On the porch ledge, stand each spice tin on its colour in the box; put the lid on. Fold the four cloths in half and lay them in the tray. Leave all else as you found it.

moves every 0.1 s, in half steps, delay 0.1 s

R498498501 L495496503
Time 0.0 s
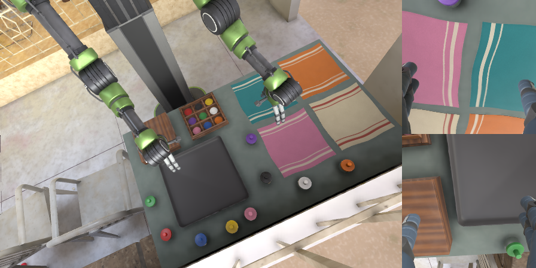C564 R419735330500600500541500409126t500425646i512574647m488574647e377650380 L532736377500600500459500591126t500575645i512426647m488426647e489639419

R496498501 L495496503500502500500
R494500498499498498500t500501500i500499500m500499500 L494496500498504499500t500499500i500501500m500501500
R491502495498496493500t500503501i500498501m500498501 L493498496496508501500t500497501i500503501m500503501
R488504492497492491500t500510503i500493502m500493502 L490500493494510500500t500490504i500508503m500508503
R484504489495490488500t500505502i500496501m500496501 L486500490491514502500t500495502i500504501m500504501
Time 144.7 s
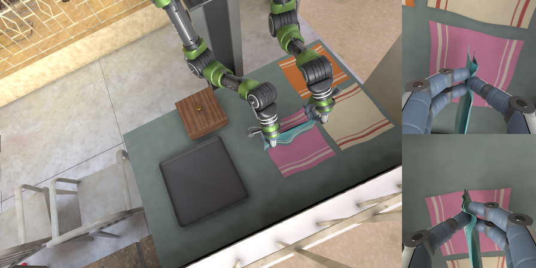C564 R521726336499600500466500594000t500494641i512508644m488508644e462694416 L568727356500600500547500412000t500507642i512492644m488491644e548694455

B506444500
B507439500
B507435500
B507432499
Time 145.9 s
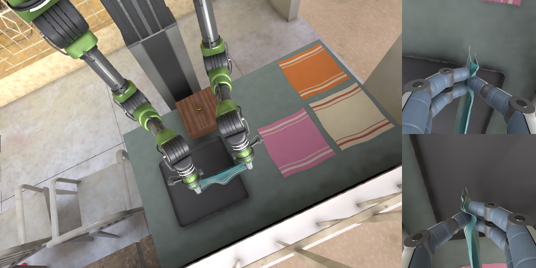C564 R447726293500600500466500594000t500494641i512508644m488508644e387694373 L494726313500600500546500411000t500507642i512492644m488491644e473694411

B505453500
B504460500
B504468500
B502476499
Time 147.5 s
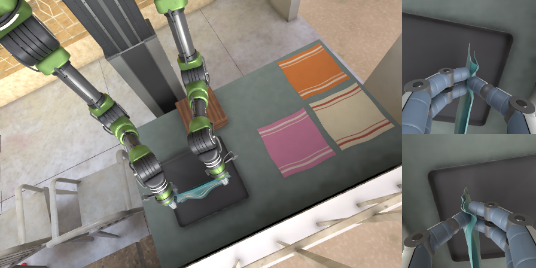C564 R429726283500600500466500594000t500494641i512508644m488508644e368694363 L476726303500600500546500411000t500507642i512492644m488491644e455694401

hold
R501500498 L501500498
R502500494 L502500494
R506500487 L506500487
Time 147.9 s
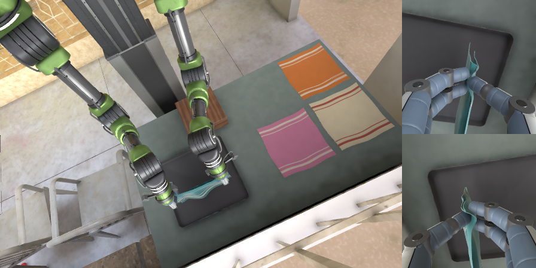C564 R429726283500600500466500594000t500494641i512508644m488508644e368694363 L476727303500600500546500411000t500507642i512492644m488491644e455694401

R507502483 L509502484
R511502476 L511502478
R512504472 L514504473
R516504467 L516504467
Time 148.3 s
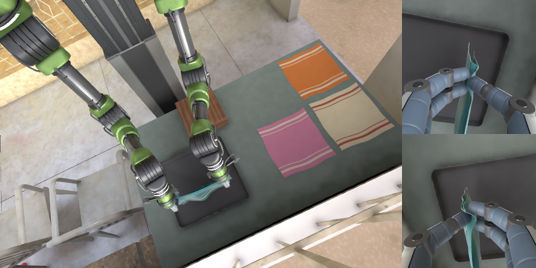C564 R430727280500600500466500594000t500494641i512508644m488508644e370693361 L477727300500600500546501411000t500507642i512492644m488491644e455693399

R517506463 L518506461
R519506458 L521506458498498499500
R522508454 L522506454
R523508452 L525508453
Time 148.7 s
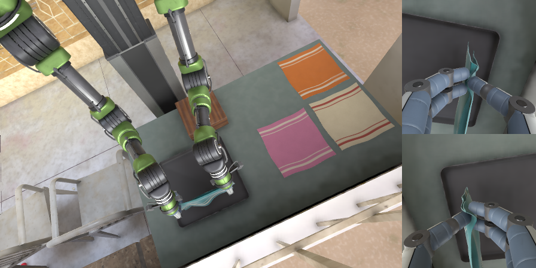C564 R433728274499600500466500594000t500494641i512508644m488508644e373691356 L480728294500600500546500411000t500507642i512492644m488491644e457691393

R523508452 L523508452
R521510458 L521510456
R517512465499498498500 L517512463
R510518480497498497500 L513516477496498499500
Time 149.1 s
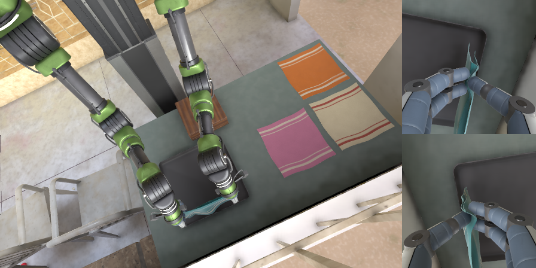C564 R437730266499600500466500594000t500494641i512508644m488508644e377687350 L484730286500600500547500412000t500507642i512492644m488491644e459688387

R502522494493498496500 L504520493494498498500
R494530513491500495500 L497528511491500495500
R488534528489500495500 L490534526489500495500
R485538535489500495500 L485538535489500495500
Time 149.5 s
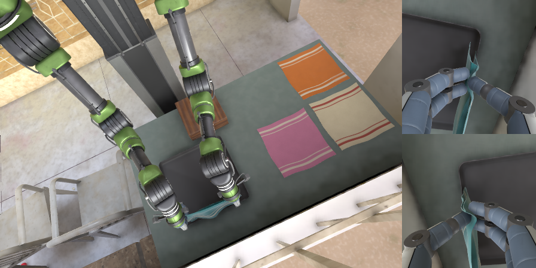C564 R437734265501600497465503594000t500494641i512508644m488508644e377687350 L485734285501600497547497412000t500507642i512492644m488491644e459687386

R484538539489500495500 L484538539489500495500
R484540539489500495500 L484540541489500495500
R484538539487500494500 L484540541487500494500
R484538541485500493500 L484540541485500493500
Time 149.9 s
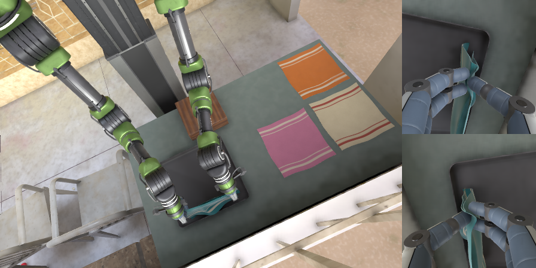C564 R435740270504600491466510593000t500494641i512508644m488508644e372691357 L483740290504600491547490412000t500507642i512492644m488491644e457691394

R481538542483500493500 L482538540483500493500
R481538542483500493500 L481536542483500493500
R481538542483500493500 L481536542483500493500
R481538542483500493500 L483538543483500493500
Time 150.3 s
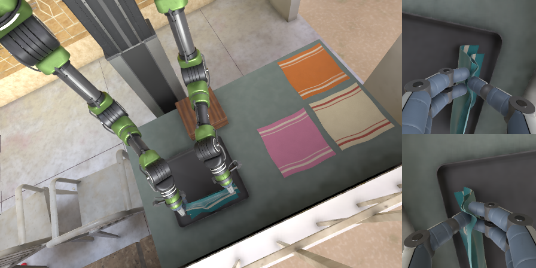C564 R433746277508598482466519592000t500494641i512508644m488508644e365695366 L480746296508598483547481414000t500507642i512492644m488491644e454695405

R481538542483500493500 L483538543483500493500
R483538543483500493500 L483538543483500493500
R484538541483500493500 L481538542483500493500
R484536541485500493500 L482536540483500493500
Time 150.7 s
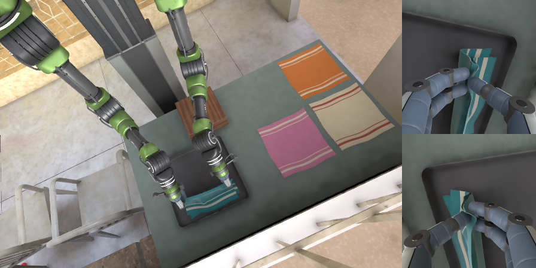C564 R430752283511596474467529590000t500494641i512508644m488508644e359697375 L477752302511596474546472416000t500507642i512492644m488491644e452697416

R483534537485500493500 L484534539485500493500
R486530533487500494500 L486532533487500494500
R487526530489500495500 L487528530489500495500
R488522526491500495500 L488524526489500495500
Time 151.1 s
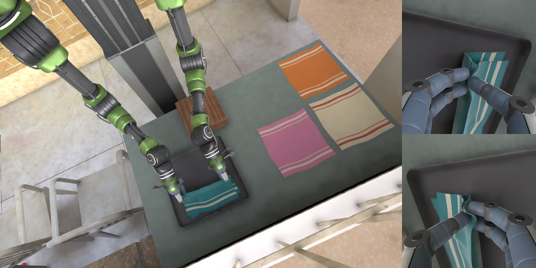C564 R428758288515593466468537588000t500495641i512508644m488508644e353698381 L475758308515593466545464418000t500507642i512492644m488491644e451698425

R491518522491498495500 L491520522491500495500
R492516519 L492514519493500496500
R493512515495500496500 L493510515
hold
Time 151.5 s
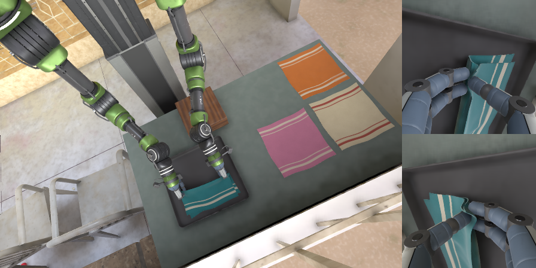C564 R427761291517591462469541586000t500495641i512508644m488508644e350698384 L474761311517591462544459420000t500507642i512492644m488491644e450698430

hold
hold
L499500502
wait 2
Rt500509496i500492497m500491497 Lt500489495i500508497m500509497
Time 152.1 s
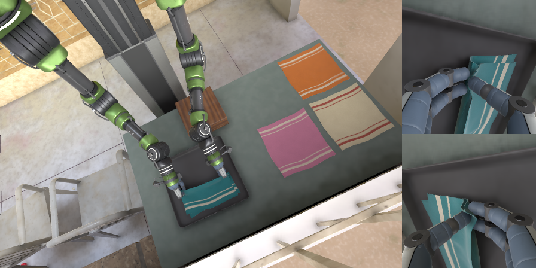C564 R426761292518591462470542585000t500494641i512508644m488508644e349698385 L473762312517591462544458420000t500507642i512492644m488491644e450698431

Rt500496500i500503500m500503500 Lt500502500i500497500m500498500
Rt500482503i500515502m500515502 Lt500516503i500485502m500486502
Rt500477504i500520502m500520502 Lt500521503i500481502m500481502
Lt500519503i500483502
Ri500509501 Lt500510501i500491501
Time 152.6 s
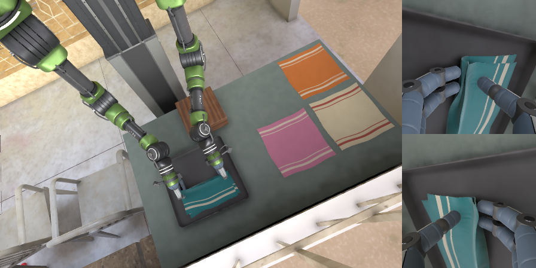C564 R426761292517591462470542585028t500477645i512522646m488522646e349698385 L473762312517591462544458420028t500523645i512478646m488478646e450698431

hold
Lt500501500m500499500
R499498504 L499498504
R497496510 L497496510
R493494517 L493494517
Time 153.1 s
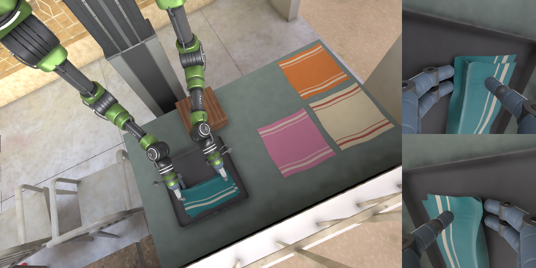C564 R426761292518591462470542585040t500471646i512528647m488528647e349698385 L473761312517591462544458420040t500529646i512472647m488472647e450698431

R489492524 L489492524
R487486530 L487486530
R484482533501500502500 L486482533502500501500
R486474533507500504500 L486474533505500504500
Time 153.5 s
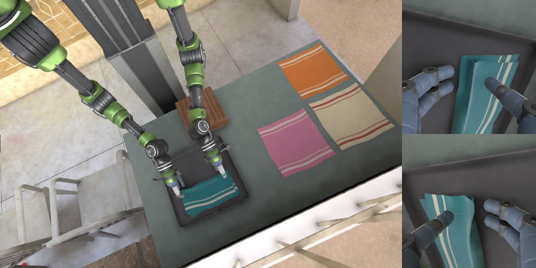C564 R425760296517591462470542585040t500471646i512528647m488528647e346698387 L472760315517591462544458420040t500529646i512472647m488472647e450698434

R488468528513500506500 L488468528511500505500
R489464522517500507500 L489464522517500507500
R493464515518500510500 L493464517519500508500
R495466511520500510500 L495466511520500510500
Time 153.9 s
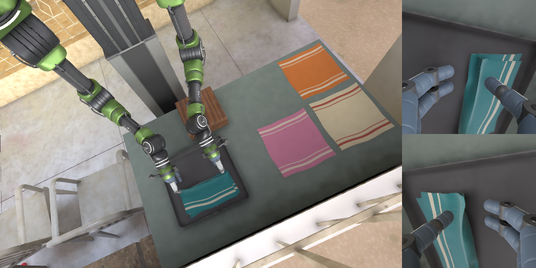C564 R423755300515593467468536588040t500471646i512528647m488528647e344698389 L470756320515593467545464418040t500529646i512472647m488472647e450698438

R498468508520500510500 L496468507520502510500
R499472504520500510500t500498500i500502500m500501500 L497472503520502510500t500501500i500498500m500498500
R499474502521500508500 L499474502521502508500
R500476500521500508500t500495500i500505500m500505500 L500476500521500508500t500505500i500495500m500495500
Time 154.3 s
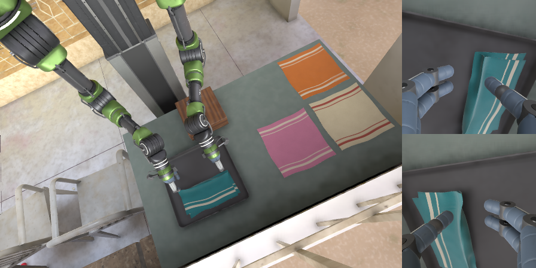C564 R422751301509597478467524591041t500470646i512528647m488528647e346698387 L470751321510597477546476415041t500530646i512472647m488471647e450698435

R500478500521500508500 L500478500521500508500
R500478500520500510500t500493500i500507500m500507500 L501478498520500510500t500507500i500493500m500493500
R500478500520500510500 L500478500520500510500
R502478501518498510500t500493500i500507500m500507500 L500478500519500508500t500507500i500493500m500493500
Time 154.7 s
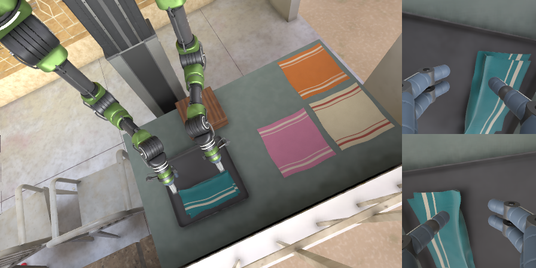C564 R422748301505599489466512593053t500464646i512534647m488534647e350698384 L470748321505599488547487412053t500535646i512466647m488466647e450698430

R502480501517498507500m500506500 L500480500517500507500i500494500
R500484500513500506500t500493500i500507500m500507500 L498484499513500506500t500507500i500493500m500493500
R499488502511500503500i500506500m500506500 L500488500511500505500t500506500i500494500m500494500
R498492501t500496500 L499492502t500504500
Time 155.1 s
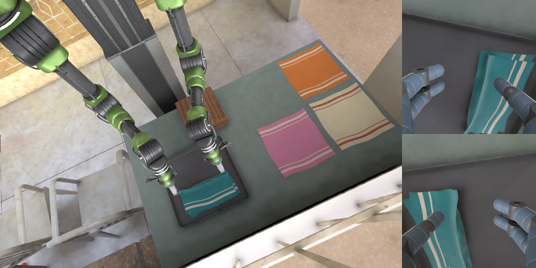C564 R422745301501600497465503594067t500457646i512541647m488541647e354698380 L470745321501600497547497412067t500543646i512459647m488459647e451698424

R499494502504500501500 L499494502
hold
hold
hold
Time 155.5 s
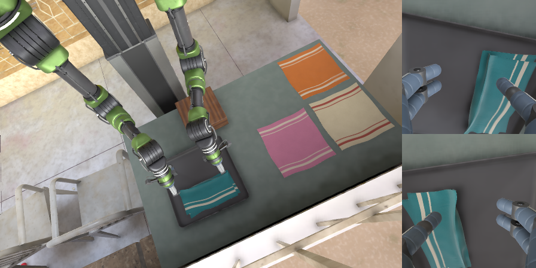C564 R422744301500600500465500594072t500455646i512544647m488544647e355698378 L470744321500600499547500412072t500545646i512456647m488456647e451698422

hold
B500504500
B500512500
B500522500
B500531500
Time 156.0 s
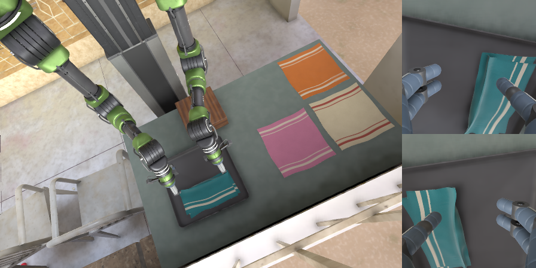C564 R424744302500600500465500594072t500455646i512544647m488544647e357698379 L471744322500600500547499412072t500545646i512456647m488456647e453698423

B500540500
B500547500
B500553500
B499559500
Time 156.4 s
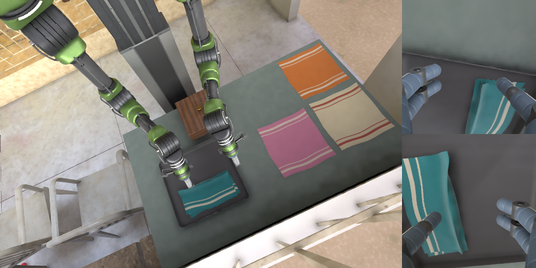C564 R441744309500600500465500594072t500455646i512544647m488544647e371698385 L488744329500600499547500412072t500545646i512456647m488456647e467698429

B499564499
B500567499
B500570500
B500571500
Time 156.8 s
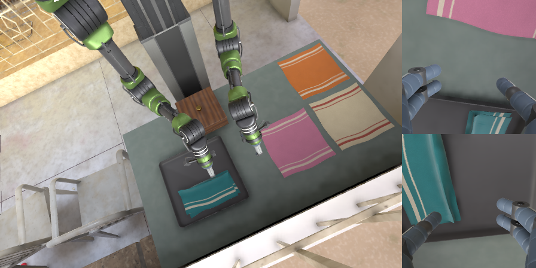C564 R464744320500600500466500594072t500455646i512544647m488544647e394698396 L512744340500600499547499412072t500545646i512456647m488456647e490698439

B499572500
B500570500
B499568500
B500564500
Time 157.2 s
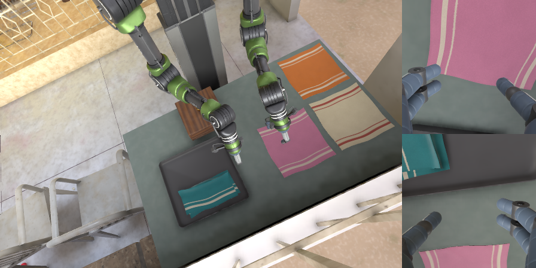C564 R492744332500600500465500594072t500455646i512544647m488544647e422698408 L539744352500600499547500412072t500545646i512456647m488456647e517698451

B500560500
B500554500
B499547500
B500539500
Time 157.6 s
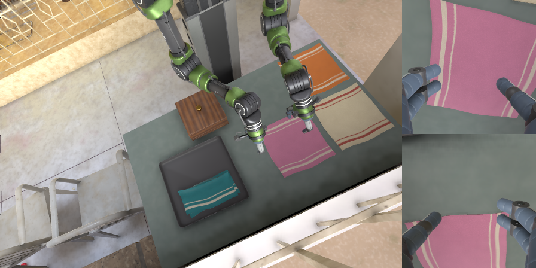C564 R514744342499600500465500594072t500455646i512544647m488544647e444698418 L561744361500600499547500412072t500545646i512456647m488456647e540698462

B500531500
B500523500
B500514500
hold
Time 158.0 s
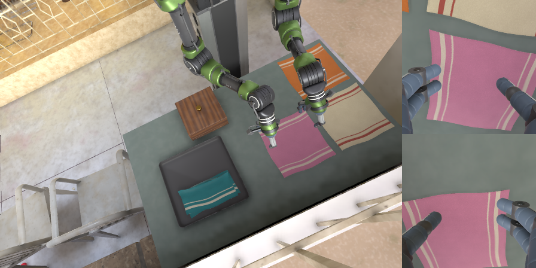C564 R525744347500600500465500594072t500455646i512544647m488544647e457698424 L572744366500600499547500412072t500545646i512456647m488456647e553698467

hold
hold
hold
hold
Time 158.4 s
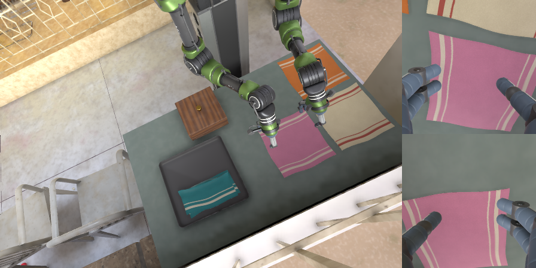C564 R525744346500600500466500594072t500455646i512544647m488544647e458698424 L572744366500600499547500412072t500545646i512456647m488456647e554698468

hold
R504506499 L504506499
R508514494 L509514492
R513526485 L515526486
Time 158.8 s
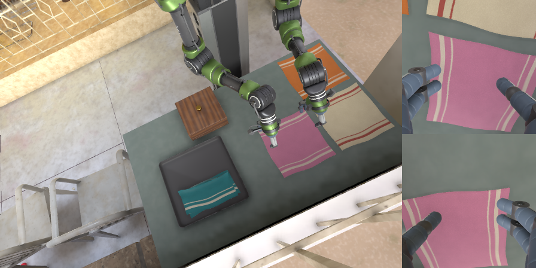C564 R525745346500600500465500594072t500455646i512544647m488544647e458698424 L573745366500600499547500412072t500545646i512456647m488456647e554698468

R519536479 L521536479
R524542476 L524542476
R526546475 L526544475
R526548476 L526546476500498500500
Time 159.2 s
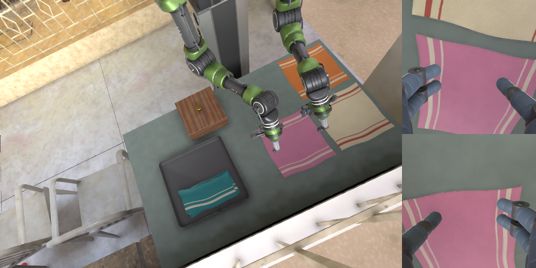C564 R528750343500600500465500594072t500455646i512544647m488544647e461697421 L576750363500600500547500412072t500545646i512456647m488456647e555698465

R523548478 L525548478
R518550482 L520550483
R512550487 L512552487
R506544493 L506544493
